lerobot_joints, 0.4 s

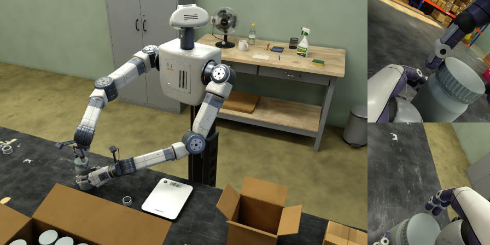R joints 80 3 -89 38 -118 112 -37, 651 -158 1106, 0 0 -100, -36 -93 0, 78, tips 15 -1 124, 24 92 125, 7 91 125, -10 41 60, -22 40 53. L joints 35 -2 -41 55 69 -19 25, 654 -150 1028, 4 -92 -39, -100 -4 0, 58, tips 15 -12 124, 24 -84 125, 6 -85 125, -10 -43 56, -22 -42 50. Torso joints 911. Base. Camera 1301 930 2036, -67 -52 -53, -60 80 -1
{"right_j1.pos": 79.5, "right_j2.pos": 2.8, "right_j3.pos": -89.5, "right_j4.pos": 37.5, "right_j5.pos": -117.6, "right_j6.pos": 112.5, "right_j7.pos": -36.5, "right_grip.pos": 81, "right_thumb_x.pos": 15.1, "right_thumb_y.pos": -1.2, "right_thumb_z.pos": 124.4, "right_index_x.pos": 24.4, "right_index_y.pos": 92.2, "right_index_z.pos": 125.2, "right_middle_x.pos": 6.6, "right_middle_y.pos": 91.3, "right_middle_z.pos": 125.3, "right_ring_x.pos": -9.9, "right_ring_y.pos": 41.4, "right_ring_z.pos": 59.6, "right_little_x.pos": -22.3, "right_little_y.pos": 40.3, "right_little_z.pos": 53.2, "left_j1.pos": 34.8, "left_j2.pos": -1.7, "left_j3.pos": -41.2, "left_j4.pos": 55.2, "left_j5.pos": 69.0, "left_j6.pos": -18.6, "left_j7.pos": 25.1, "left_grip.pos": 60, "left_thumb_x.pos": 15.1, "left_thumb_y.pos": -11.8, "left_thumb_z.pos": 124.2, "left_index_x.pos": 23.8, "left_index_y.pos": -84.3, "left_index_z.pos": 125.5, "left_middle_x.pos": 5.9, "left_middle_y.pos": -84.8, "left_middle_z.pos": 125.2, "left_ring_x.pos": -9.9, "left_ring_y.pos": -42.6, "left_ring_z.pos": 55.9, "left_little_x.pos": -21.8, "left_little_y.pos": -41.9, "left_little_z.pos": 50.5, "t1.pos": 910.9, "forward.pos": 0.0, "left.pos": 0.0, "turn_left.pos": 0.0}

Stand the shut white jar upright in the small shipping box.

{"right_j1.pos": 80.8, "right_j2.pos": 10.9, "right_j3.pos": -93.7, "right_j4.pos": 56.7, "right_j5.pos": -121.2, "right_j6.pos": 106.8, "right_j7.pos": -47.0, "right_grip.pos": 79, "right_thumb_x.pos": 15.1, "right_thumb_y.pos": 1.5, "right_thumb_z.pos": 124.4, "right_index_x.pos": 23.4, "right_index_y.pos": 91.2, "right_index_z.pos": 125.2, "right_middle_x.pos": 6.5, "right_middle_y.pos": 91.9, "right_middle_z.pos": 125.3, "right_ring_x.pos": -9.9, "right_ring_y.pos": 40.6, "right_ring_z.pos": 64.8, "right_little_x.pos": -21.2, "right_little_y.pos": 39.0, "right_little_z.pos": 59.5, "left_j1.pos": 34.8, "left_j2.pos": -1.7, "left_j3.pos": -41.2, "left_j4.pos": 55.3, "left_j5.pos": 68.7, "left_j6.pos": -18.6, "left_j7.pos": 25.4, "left_grip.pos": 45, "left_thumb_x.pos": 18.4, "left_thumb_y.pos": -47.7, "left_thumb_z.pos": 115.2, "left_index_x.pos": 22.8, "left_index_y.pos": -66.1, "left_index_z.pos": 123.5, "left_middle_x.pos": 6.3, "left_middle_y.pos": -66.5, "left_middle_z.pos": 121.4, "left_ring_x.pos": -10.4, "left_ring_y.pos": -42.1, "left_ring_z.pos": 56.6, "left_little_x.pos": -21.4, "left_little_y.pos": -41.9, "left_little_z.pos": 50.3, "t1.pos": 911.0, "forward.pos": 0.0, "left.pos": 0.0, "turn_left.pos": 0.0}
